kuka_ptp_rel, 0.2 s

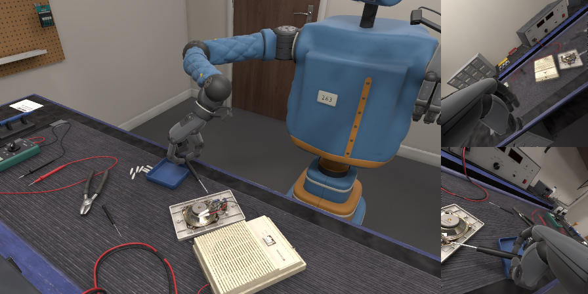R joints 91 48 -86 102 51 -90 95, 596 -293 55, 2 5 -100, 77 -64 -2, 0, tips 17 38 107, 25 60 109, 6 45 63, -14 43 56. L joints 113 51 -66 125 84 -104 71, 438 201 280, 0 0 -100, -100 0 0, 22, tips 17 -27 124, 25 -66 125, 6 -66 125, -14 -67 121. Torso joints 329. Camera 1105 159 548, -69 -46 -55, -55 83 0

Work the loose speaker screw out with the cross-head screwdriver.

R: PTP_REL {A1 -0.52, A2 0.09, A3 0.00, A4 0.08, A5 -0.46, A6 0.60, A7 0.52}
L: GRIP(22.3)
